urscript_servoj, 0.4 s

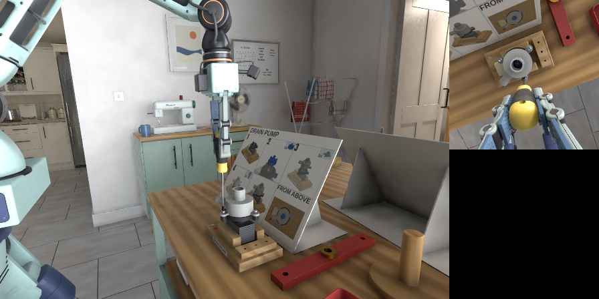R joints -12 28 -36 97 19 61 154, 508 -127 265, 0 1 -100, -7 -100 -1, 31. Torso joints 369. Base. Camera 287 -657 374, 39 90 -20, 91 -40 -4
servoj([-0.2147, 0.4926, -0.6331, 1.6977, 0.3344, 1.0608, 2.6856])
rq_move(197)
set_torso([0.369])
set_base([0.000, 0.000, 0.0000])

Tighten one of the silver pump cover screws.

servoj([-0.2435, 0.5080, -0.6772, 1.6985, 0.3634, 1.0638, 2.8676])
rq_move(214)
